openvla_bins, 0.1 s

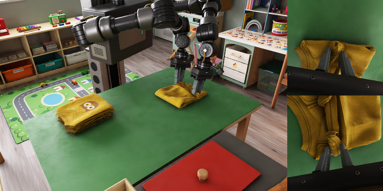R 189 -78 1237, -8 97 22, -79 7 -60, 24. L 260 -19 1134, -19 91 36, -79 8 -60, 24. Base. Camera 626, -5 -85 -52

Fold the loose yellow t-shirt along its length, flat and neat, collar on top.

127 127 126 128 128 128 78 127 127 126 128 128 128 79 128 128 128
